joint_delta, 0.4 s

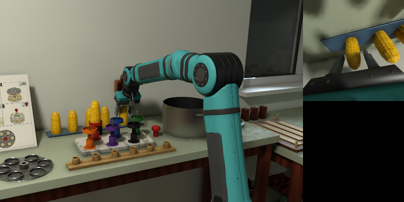R joints 2 10 95 0 45 1, 864 -32 67, 50 -3 -86, 6 100 1, 57. Camera -492 639 505, 83 -50 -24, -51 -86 3

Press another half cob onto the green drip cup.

R500501503500496500473
